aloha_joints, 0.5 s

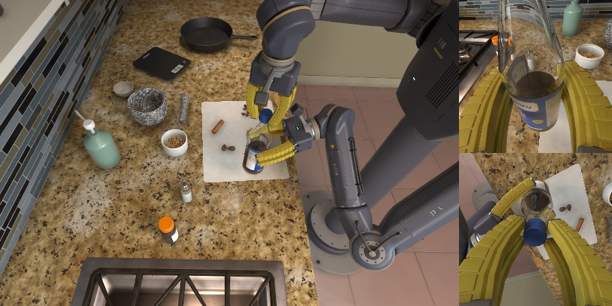R joints 99 -3 -75 66 -139 136 142, 612 116 304, 0 0 -100, 84 -54 0, 28. L joints 43 22 -56 128 118 124 16, 627 117 174, 95 13 -27, 14 -99 1, 62. Camera 758 575 788, -8 -59 -81, -100 9 4
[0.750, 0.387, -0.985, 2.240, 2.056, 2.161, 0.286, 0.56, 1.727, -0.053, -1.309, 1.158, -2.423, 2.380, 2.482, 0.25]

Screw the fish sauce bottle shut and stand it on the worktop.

[0.753, 0.377, -0.986, 2.236, 2.032, 2.187, 0.270, 0.46, 1.725, -0.053, -1.305, 1.158, -2.428, 2.383, 2.496, 0.46]
